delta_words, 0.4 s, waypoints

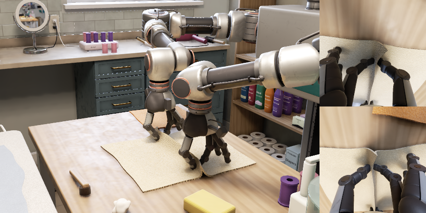R 7 480 1147, 3 100 1, 87 -3 49, 2, tips 0 -13 144, 23 84 143, 0 7 146, -23 84 143. L 109 481 964, 2 100 1, -87 3 -50, 2, tips 0 18 144, 23 -79 145, 0 -2 145, -23 -84 143. Base. Camera 506, 0 32 95, 100 -1 0

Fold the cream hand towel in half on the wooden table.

R right 5 up 29 away 3 tipaway 0 close 2t500527485i500497501m500461471r500497501 L right 6 up 29 away 4 tipaway 0 close 2t500472486i500502501m500537471r500504501 B500500500
